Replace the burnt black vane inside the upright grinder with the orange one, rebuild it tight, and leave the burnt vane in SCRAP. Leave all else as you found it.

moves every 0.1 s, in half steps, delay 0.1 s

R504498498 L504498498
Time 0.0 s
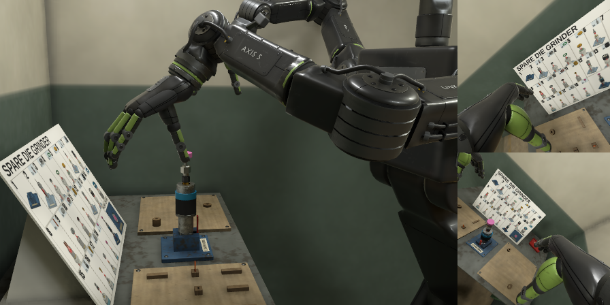C511 R489517522499600500405499469096t515488623i521606624m504606625r487607622l472604602e570459580 L465540420500600500595500530096t515512623i521394624m504394625r487393622l472396602e542515377

L510478501
L522448505
L530428508
L532424508
L524446506
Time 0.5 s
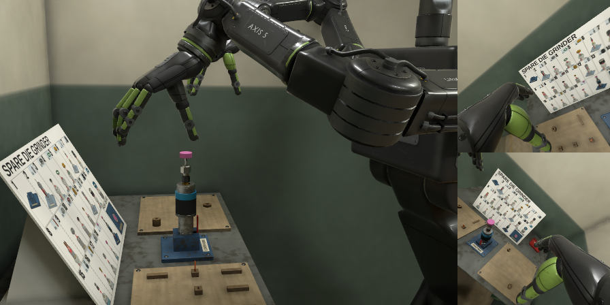C511 R489517522499600500405499469096t515488623i521606624m504606625r487607622l472604602e570460580 L469529421500600500595500531096t515512623i521394624m504394625r487393622l472396602e542511377

L512476503
hold
hold
hold
hold
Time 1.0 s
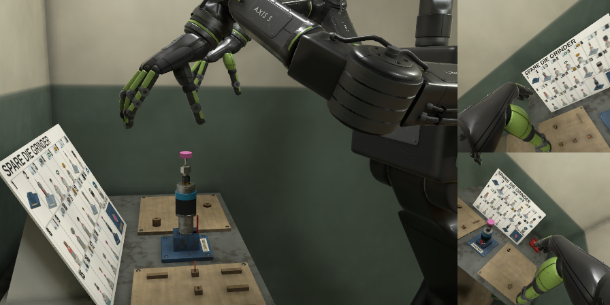C511 R489517522499600500405499469096t515488623i521606624m504606625r487607622l472604602e570459580 L471524422500600500595500530096t515512623i521394624m504394625r487393622l472396602e542507377

L504496498
L506496496
L506496496
hold
hold
hold
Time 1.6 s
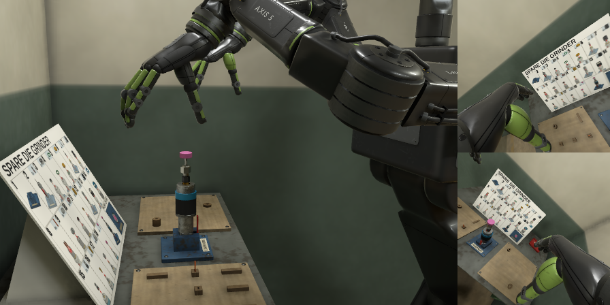C511 R489517522499600500405499469096t515488623i521606624m504606625r487607622l472604602e570460580 L472523422500600500595500530096t515512623i521394624m504394625r487393622l472396602e542507377

R502508498e498510500 L502508498e500506500
R502522498e498526500 L502524498e500522500
R504534500e498538500 L504534498e500536502
R504532500e498536500 L504532500e500536502
R504520498e498526500 L504520500e500524502
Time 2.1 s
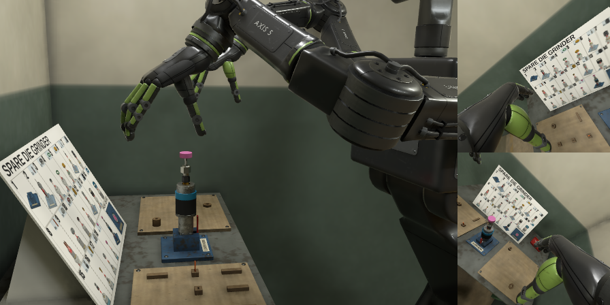C511 R489523523499600500405499469096t515488623i521606624m504606625r487607622l472604602e570464580 L472530422500600500595500530096t515512623i521394624m504394625r487393622l472396602e542512377

L502506498
R502498498
hold
hold
hold
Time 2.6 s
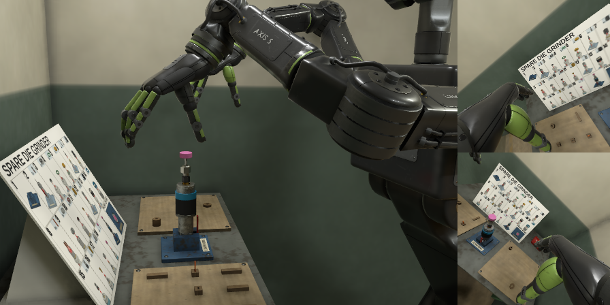C511 R489525522499600500405499469096t515488623i521606624m504606625r487607622l472604602e570468580 L472531422500600500595500530096t515512623i521394624m504394625r487393622l472396602e542515377

B501502500
B506512502
B514526505
B520537508
B522541509
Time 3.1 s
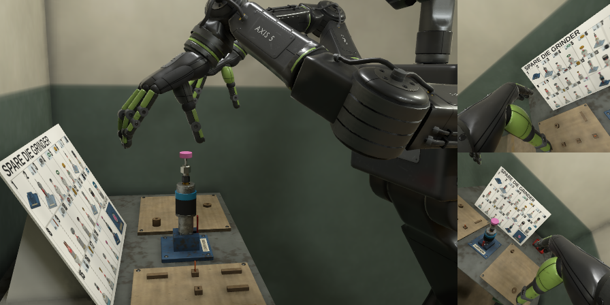C511 R488525515499600499405499468096t515488623i521606624m504606625r487607622l472604602e568467573 L471531414500600499595500531096t515512623i521394624m504394625r487393622l472396602e542515370

B520538508
B515528505
B507513502
hold
hold
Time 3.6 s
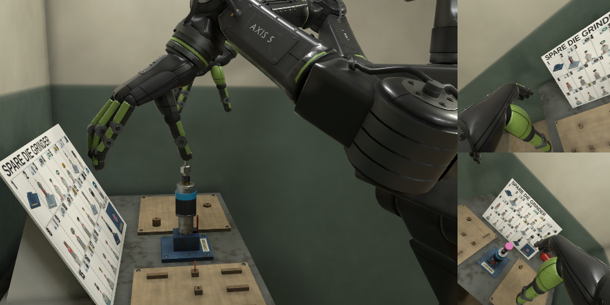C511 R483525492499600500406499466096t515488623i521606624m504606625r487607622l472604602e563468554 L469532391500600501594499534096t515512623i521394624m504394625r487393622l472396602e541515350

hold
hold
hold
hold
hold
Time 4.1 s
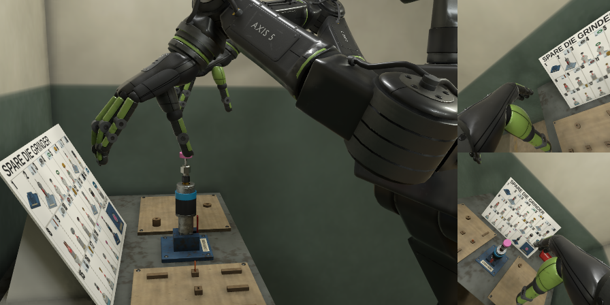C511 R483525494499600500406499466096t515488623i521606624m504606625r487607622l472604602e562467554 L469532393500600501594500533096t515512623i521394624m504394625r487393622l472396602e541515350

hold
hold
E499500
E486499
E459497
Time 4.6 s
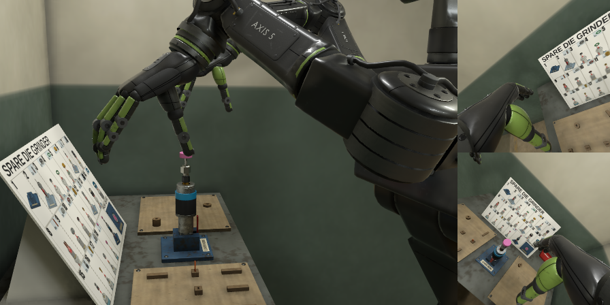C511 R484525495499600499406499466096t515488623i521606624m504606625r487607622l472604602e562468555 L469531394500600500594500533096t515512623i521394624m504394625r487393622l472396602e541515351

E429495
E411494
E413494
E435496
hold
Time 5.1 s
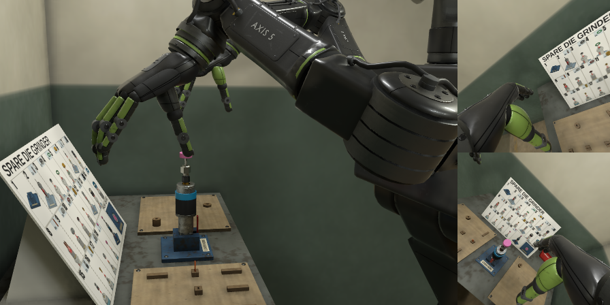C511 R484525495499600500406499466096t515488623i521606624m504606625r487607622l472604602e562468555 L469532394500600500594500533096t515512623i521394624m504394625r487393622l472396602e541515350

hold
hold
hold
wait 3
Rt507504501i500503499m500501500
Rt537526501i501509496m500509499r500504499
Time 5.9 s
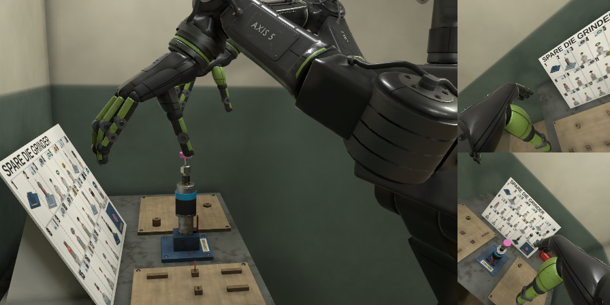C511 R483525495499600500406499466096t515488623i521606624m504606625r487607622l472604602e562468555 L469532393500600500594500533096t515512623i521394624m504394625r487393622l472396602e541515350

Rt558557487i503525486m500522495r499513495l497504497
Rt549581467i505530479m500539483r496528485l494509493
Rt509587453i504527478m500535479r496530480l490516486
Rt485560464r497521484l491516485
Ri501505495m501508492l495508492
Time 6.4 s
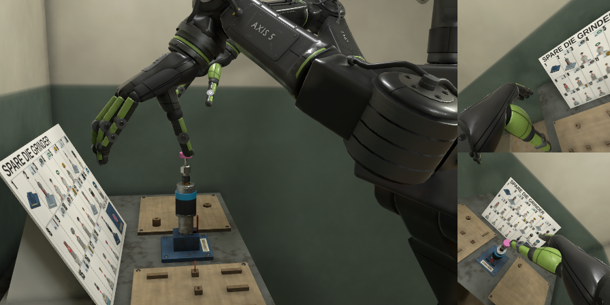C511 R483525494499600500406499466053t580572593i525635607m504645610r484634608l466611597e562468555 L469532393500600500594500533096t515512623i521394624m504394625r487393622l472396602e541515350

Rt488509496i499500500m500501499r499502498l498502497
Rt495494506i493477517m500478516r500489509l499499501
Rt492479512i490443526m499424519r502450521l502477512
Rt483465511i494422518m501399483r506410499l510438506
Rt471457500i498439505m503423454r506416459l515426477
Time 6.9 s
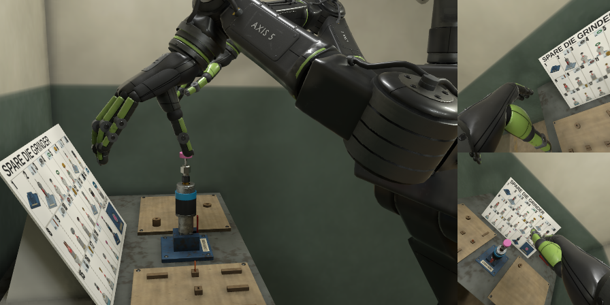C511 R483525495499600500406499466009t556593584i519613621m503621623r483624613l462613596e562468555 L469532393500600500594500533096t515512623i521394624m504394625r487393622l472396602e541515350

Rt473464495m502469455r504453450l511450456
Rt481477493i500491498r502489469
Rt491490497i500497499m500499494l503499486
Rt496497497i500496499r500500495l501500496
Rt499499498i501496499 Lm500502500
